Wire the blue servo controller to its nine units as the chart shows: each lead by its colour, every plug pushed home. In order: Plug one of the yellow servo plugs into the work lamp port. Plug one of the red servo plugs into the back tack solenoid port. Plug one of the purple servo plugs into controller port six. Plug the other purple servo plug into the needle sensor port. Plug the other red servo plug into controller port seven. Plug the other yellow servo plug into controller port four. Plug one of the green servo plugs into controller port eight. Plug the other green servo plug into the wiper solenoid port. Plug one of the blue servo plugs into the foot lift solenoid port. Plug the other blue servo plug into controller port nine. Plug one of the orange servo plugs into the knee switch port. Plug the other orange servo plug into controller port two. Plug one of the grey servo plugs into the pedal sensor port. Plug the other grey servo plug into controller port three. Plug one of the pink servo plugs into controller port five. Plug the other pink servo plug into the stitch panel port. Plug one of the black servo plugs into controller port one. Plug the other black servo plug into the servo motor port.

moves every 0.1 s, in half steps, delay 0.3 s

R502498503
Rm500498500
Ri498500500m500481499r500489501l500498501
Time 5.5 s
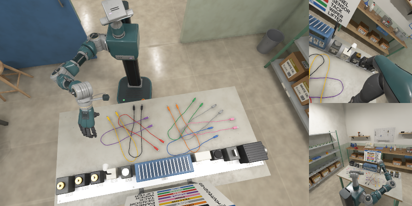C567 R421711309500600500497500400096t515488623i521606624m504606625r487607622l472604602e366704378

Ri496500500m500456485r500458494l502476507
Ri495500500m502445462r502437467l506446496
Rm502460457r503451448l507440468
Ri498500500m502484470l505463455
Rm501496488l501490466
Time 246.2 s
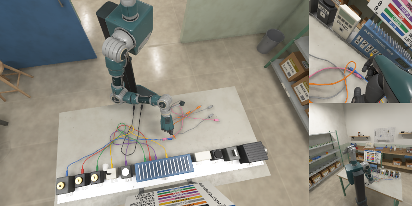C567 R521762318503600501518500402025t517519607i517574608m506544574r490540566l479539559e442739367

R453520467503506473500t500504500i500496500
R460526473502506476500t499498500
R464528475500506480500t500498499i501494498m500500499r500500499l500500499
R471530481501506484500t500501500i500499500m500500501r500500501l500500501
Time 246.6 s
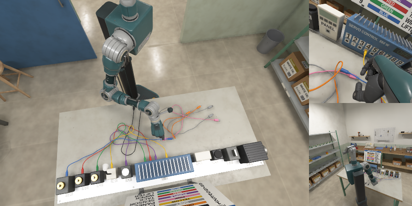C567 R512765310523597503512500401009t518529607i518563608m506543574r490540566l479539559e427737371

R478530487500504487500t500504500m500500501r500500501l500500501
R483532490500502490500t500503499i500498499m500501500r500501500l501500500
R488532494500502493500t500501500i500501500m500501500r500501500
R493526498t500501500i500501500r499500500
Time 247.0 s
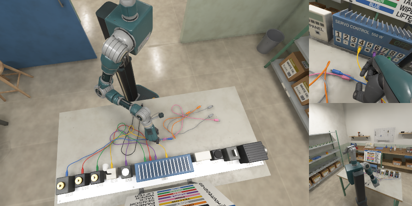C567 R505771305536593504509500400007t517530606i518560607m506543574r490540566l479539560e418735375

R497520500m500500501r500499500
R500516500
R501514502
R500508503
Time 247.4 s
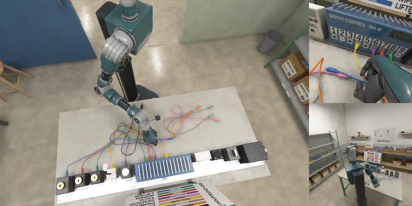C567 R503777303540591503508500400006t517532606i518562608m506544574r490540566l479539559e416734378

R500502503
hold
hold
R512500496
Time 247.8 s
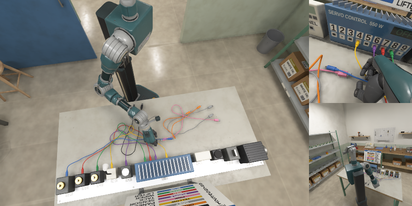C567 R503780303540591503508500400005t517533606i518562608m506544574r490540566l479539559e416735379

R523502491
R524510489499500498500
R518518494e513504488
R510520497
R503516500500500500500
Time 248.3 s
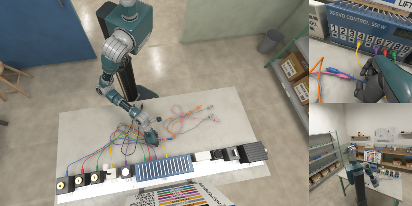C567 R506780302540591503508500400005t517533606i518562608m506544574r490540566l479539559e419736377

R500514503
R500510503
hold
hold
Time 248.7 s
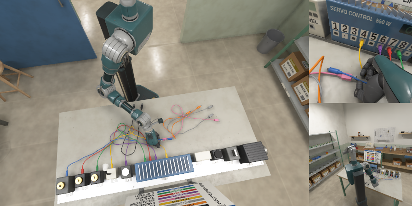C567 R508784301541591503508500400005t517533606i518562608m506544575r490540566l479539559e421736376

Rt500503500i500497500
Rt500505500i500495500
hold
Ri500495500
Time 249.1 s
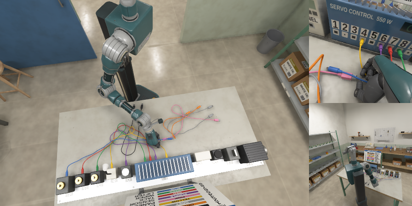C567 R508785301541591503508500400006t517533606i518562608m506544575r490540566l479539559e421736376

Ri500495500
Ri501494500
Rt500502500i501494499
Ri501494498
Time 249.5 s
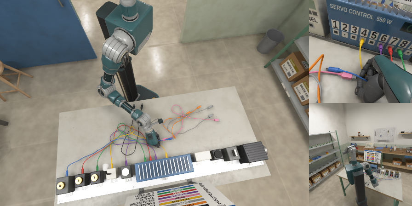C567 R508785301541591503508500400000t517537606i518558608m506544574r490540566l479539559e421736376

R500498503t501504500i501494498
R500478503t500504500i500499499
R500456503t500500499i500498499
R500434503t501504497i501494496m500500499r500501499
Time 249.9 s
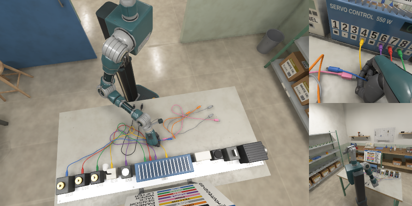C567 R508785301541591503508500400000t517538607i519554609m506544574r490540566l479539559e421736376

R499424508t502508495i502489494m500500497r500500497l500500498
R497424522t502511494i503488492l500500497
R491434539m500500497r500500497
R485452556m500500497r500500497l501501497e472490526
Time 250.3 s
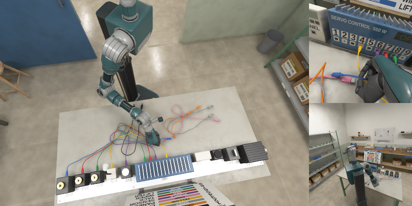C567 R507775301541591503507500400000t517539606i519553608m506544574r490540565l479539559e420736376

R478472568m500500497r500500497
R474496572m500500497r500500497l500501498
R468518568m500500497r500500497l500500498
R464536559m500500497r500501497l500500498e453476555
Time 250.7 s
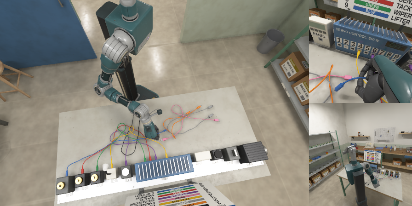C567 R505763310541591503507500400000t518539605i519552608m506544570r490540561l479539555e416735378

R461548551m500500497l500501498e442466533
R459556535m500500497e448466524
R457562522r499501499l500501499e463472525
R460560510m500501498l500501499
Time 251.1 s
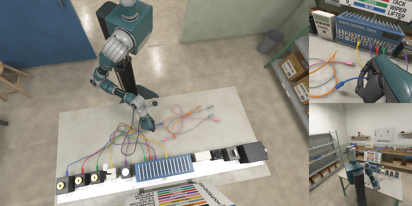C567 R498768323541591503507500400000t518539605i519552608m506544566r491540558l479540552e408731391

R464552502r499501499
R473540500r500502499
R483528500i502490494r500501500
R493516500t500504498i501497497m500500502r500500502l500499501
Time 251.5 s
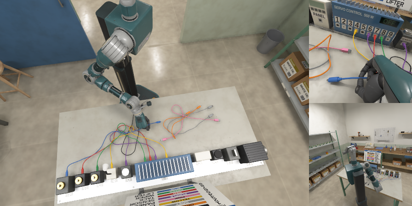C567 R489780327541591503508500400000t518539605i519552608m507545563r490541556l478542551e400725396

R497504500t500502499i500500498m500499504r500498506l500499503
R494484499t500493501i499509500m500499509l501497506
R490466500t500496501i499505500m500499509l501498507
R490454500t500491502i499509501r500500503
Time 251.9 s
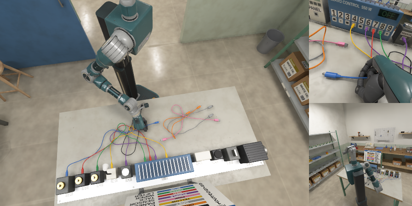C567 R486785327541591503508500400000t518539605i519553608m507545564r490542557l478541552e398724398

R491452502t500490501i499510500
R497458502t499486501i498514500m500500501r500500502
R500470503r500500502
R501486502t499493501r500500502
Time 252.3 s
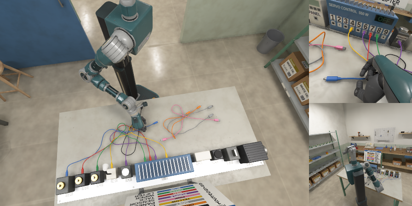C567 R484778326541591503507500400006t517532607i518562608m507544573r490541563l479539559e396722397

Rt500498499e494496489
R503500500t500499499
hold
hold
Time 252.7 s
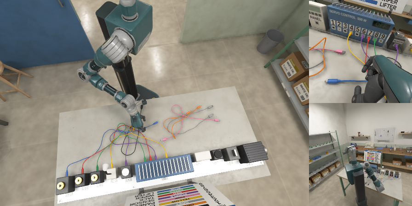C567 R483773326541591503507500400024t517520608i516574608m507543574r490540565l479539559e393720397

hold
R503500500
hold
hold
R503500500
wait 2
R511482504500492500500t500504500i501495500
R523466508500482500500
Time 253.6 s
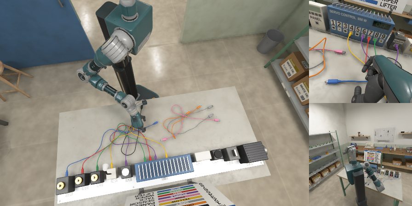C567 R484773326541591503507500400025t517519606i516574608m507543574r490541566l479539559e393720395

R538468511500470500500i500495500
R551484515500462500500t500503500i500496500
R556508515500458500500
R554530515498460501500t500503500
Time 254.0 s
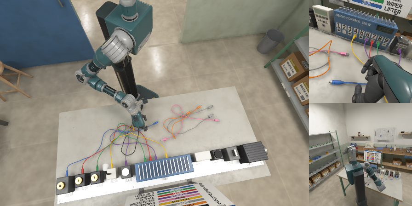C567 R487769327541591506516500401019t517523607i517570608m507543574r490541566l479539559e392719392

R538546511500472500500t500499500
R520550507500484500500t501501499i501496499m500500499r500500499
R506544505t500501500i500500499m500500501r500500501
R502532503t500502499i500498499m499500500r500499500
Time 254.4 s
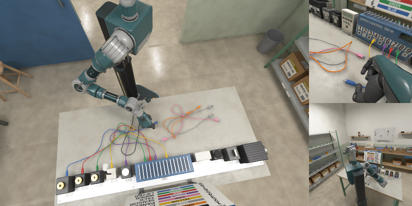C567 R497772330537592517543499410014t517526607i517567608m507543574r490541566l479539559e391717375

R501516502t500501500i499502500m500500501r500500501
hold
hold
hold
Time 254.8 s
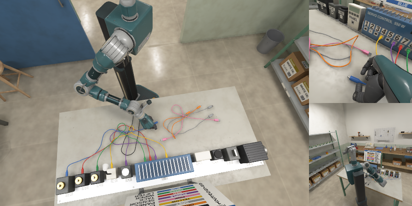C567 R499780331536591519547500412012t517527606i518565607m506543574r490540566l479539559e394719372

hold
R508506504
R515510506
R516512508
R515514506
R509516506
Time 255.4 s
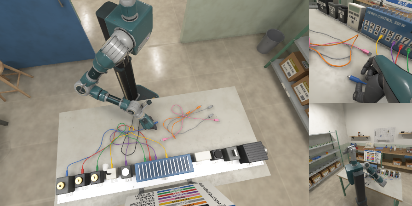C567 R499780331536591519547500412013t517527606i517567607m507543574r490540566l479539559e394719373

R505516504
R501516502
R500512500
R500508500
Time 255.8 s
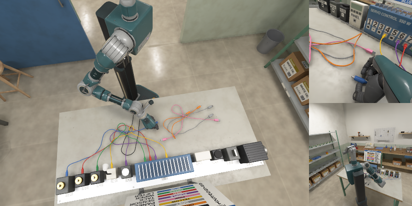C567 R502783332536591519547500412013t517527606i517567607m507543574r490540566l479539559e397722374

Re500496490
R501504502501500502500
hold
Rt499500501
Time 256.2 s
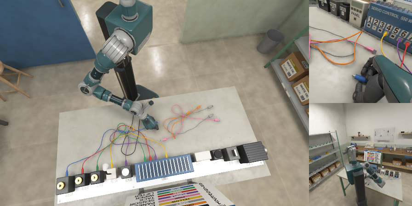C567 R502786332536591519547500412013t518527606i517567607m507543574r490540566l479539559e398723374

R501504502t500502501i500498501
Rt500504501i501496501
Rt500505500i501495500
Ri501495500
Ri500495500
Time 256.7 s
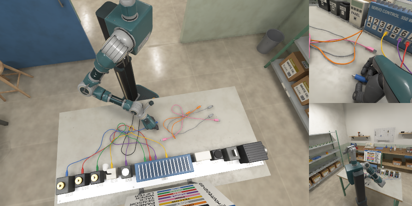C567 R502786332536591519547500412013t518527606i517566607m507543574r490540566l479539559e398722373

Ri500495500
Rt499502500i500495500
Rt499503500i500498500
Rt500502499i501498499m500500499r500500499
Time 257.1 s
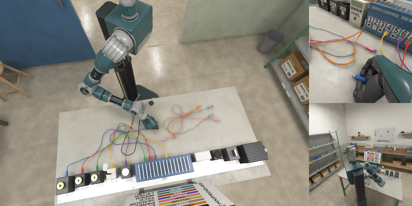C567 R502786332536591519547500412005t518532606i518560608m507543574r490540566l479539559e398722373

Rt500506497i501494496m500500497r500500497l500500498
Rt501509495i502491494l501500497
Rm500500497r500500497
Rt501509496i502490496m500500497r500500497l501501497
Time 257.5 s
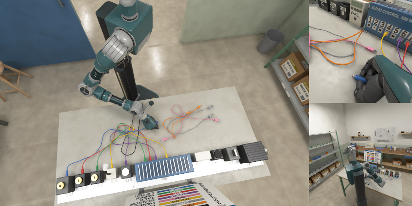C567 R502786332536591519547500412003t518533606i519558608m507543574r490540566l479539559e398722373

Rm500500497r500500497
Rm500500497r500500497l500500498
Rm500500497r500500497l500500498
R500498503
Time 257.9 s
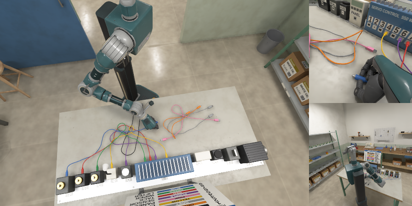C567 R502786332536591519547500412001t518535605i519557607m507544570r490540562l479539556e398722373

R500490503m500500497r500501497l500501498
R501472502500502500500t500508496i500492495m500500497
R500454500501504502500t500504498i499495497
R493444490506514508500t500503498i500496498m500501498r499501499l500501499
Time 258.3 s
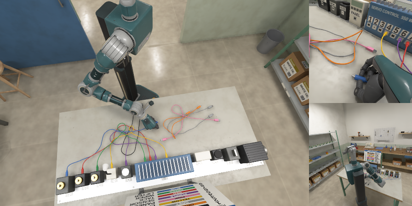C567 R502786332536591519547500412001t518534606i520556608m507544566r490540559l479540553e398722373

R487442480511526514500
R484450472516536518500t501504498m500501499r500501499l500501499
R480460470520540520500t501505498i501494497r500502499
R478466467522542519500t501506497i501493496
